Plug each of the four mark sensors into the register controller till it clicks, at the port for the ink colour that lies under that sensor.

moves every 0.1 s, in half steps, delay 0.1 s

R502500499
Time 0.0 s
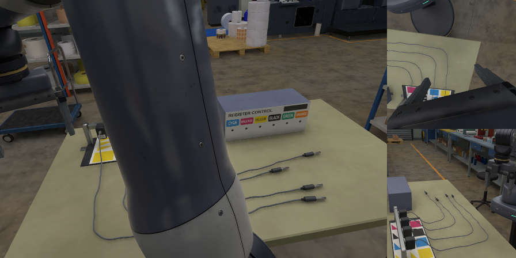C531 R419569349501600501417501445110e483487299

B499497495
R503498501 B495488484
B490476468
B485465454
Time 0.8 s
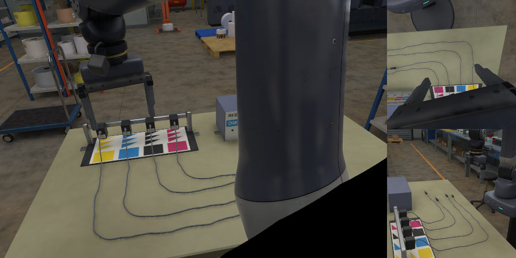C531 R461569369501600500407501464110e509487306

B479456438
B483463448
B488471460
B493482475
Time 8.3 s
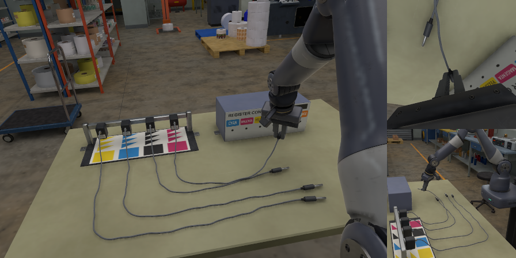C531 R561623427515595528411500546012e553507350

R449506512501462502500
R450510514500462500500
R451512516500462500500
R461514517500462500500
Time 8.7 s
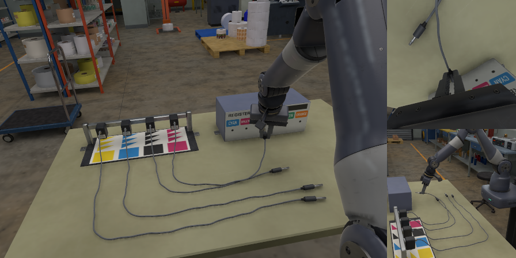C531 R550625430506595531402500518012e549509352

R472514515501462502500
R481512511501466502500
R491510508500472500500
R496504505500484500500
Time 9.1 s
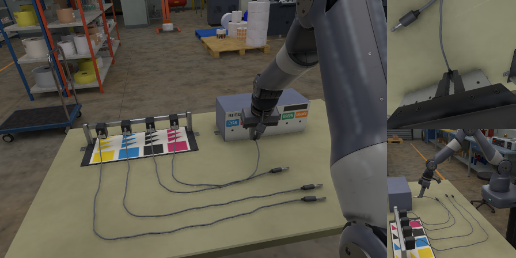C531 R543628433497595532400500491012e549512355

hold
hold
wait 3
R502498496
hold
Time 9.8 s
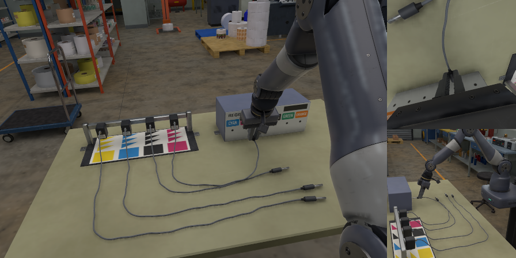C531 R542629434495595531401500484012e549513356

hold
R502500499500498500500
hold
R501498502
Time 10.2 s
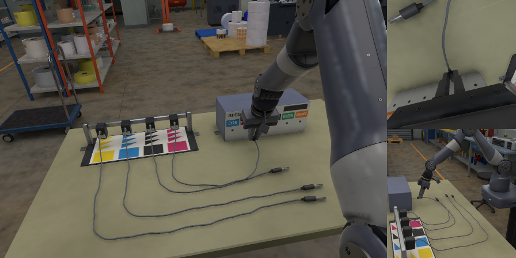C531 R542629434494595531401500483012e549513356

R498498508
R497500511
R498500513
R498498513500500500500
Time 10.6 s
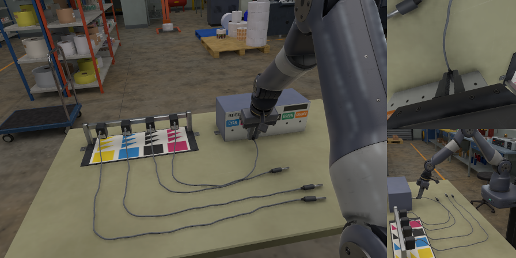C531 R542629436495595531401500483012e549514357

R497498511
R498498515
R497498518
R497496525
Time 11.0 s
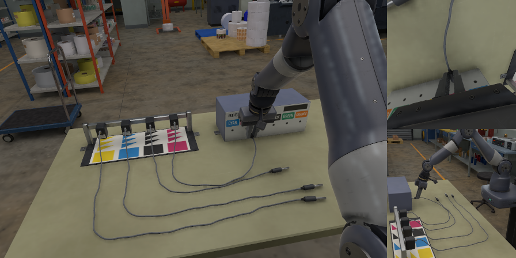C531 R541629440495595531401500483013e549516358

R496498524
R497498525
R497498525
R494498532
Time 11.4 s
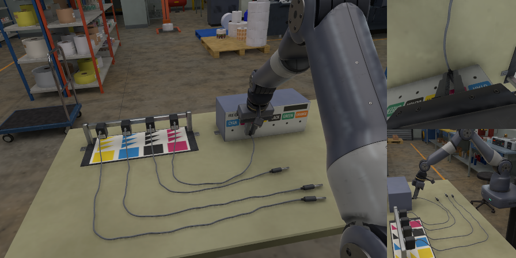C531 R541629443495596529401500483013e548519361

R492498537
R493498535
hold
R496498528
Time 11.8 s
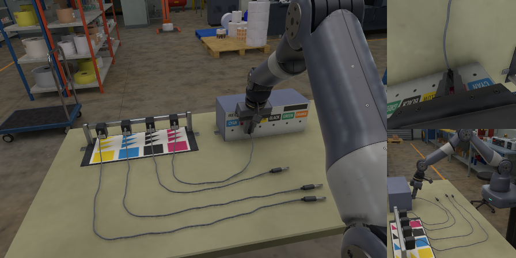C531 R540630446495596527401500483012e548522363

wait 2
R497498511
R501498497
R500498496
hold
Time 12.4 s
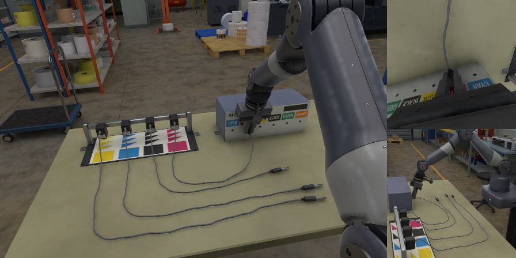C531 R540630446495595529401500483013e548521362

R501498497
hold
R501498497501500502520
hold
R500498500
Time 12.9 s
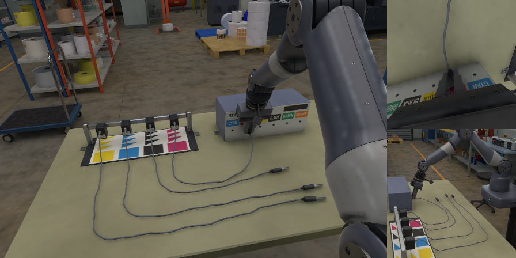C531 R540630446494595530401499483018e548520362

R501496502502500499500
hold
R501498497
hold
hold
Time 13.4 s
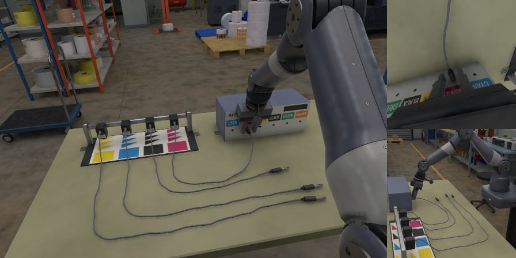C531 R540629446495595531401500483032e548520362

hold
R501488495
R503476489500502500500
R506468482500512500500
R509466476500524500500
R511466468500532500500
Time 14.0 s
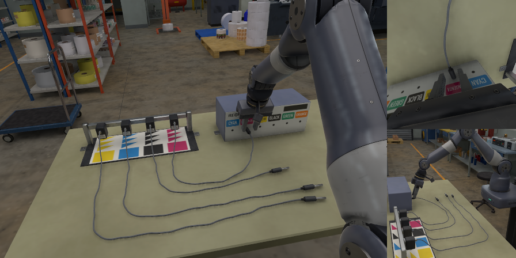C531 R541625444496595531401500487032e548517359

R514470461500536500500
R517478459500536500500
R518484456500536500500
R517488455500538500500
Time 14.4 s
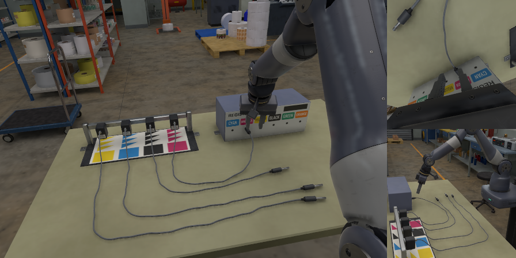C531 R543619436504595531401500513032e547510352

R517492455499538498500
R517498455499536498500
R518502454500538500500
R517506452498538501500
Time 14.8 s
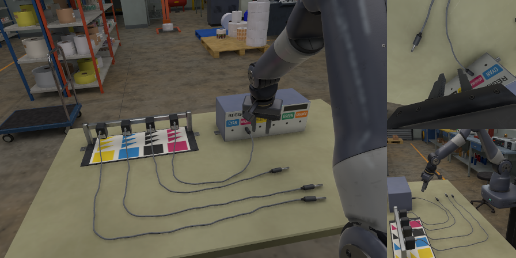C531 R547618427513595529408500540032e546505347

R517508455498536501500
R517512455500538500500
R517516455500538500500
R516520457500536500500
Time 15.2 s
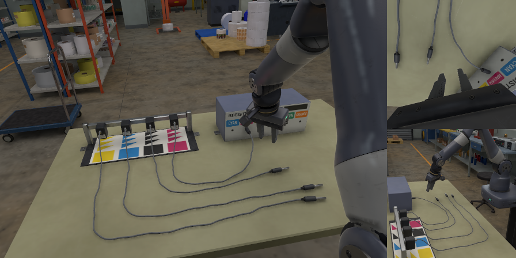C531 R551620417520595524423500564032e546503344

R515524460500536500500
R513528464500538500500
R512532467499538498500
R508532474499536498500
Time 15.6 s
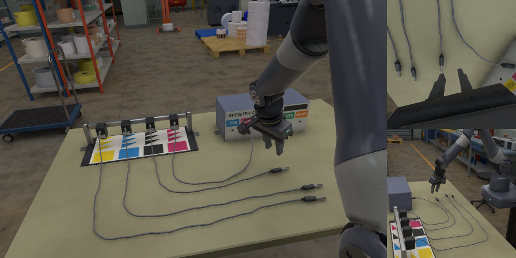C531 R554625408526595518444500583032e546503344

R506528482500536500500
R504522491500532500500
R503516493500526500500
R501508497500516500500
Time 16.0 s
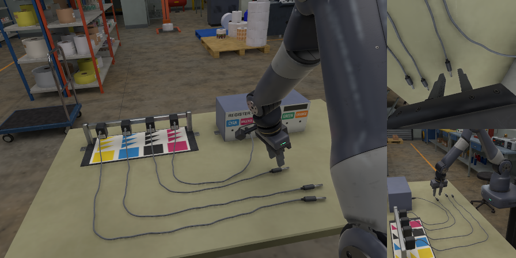C531 R555631404530595510468500595032e544507349

hold
hold
hold
R499518494
R495536489
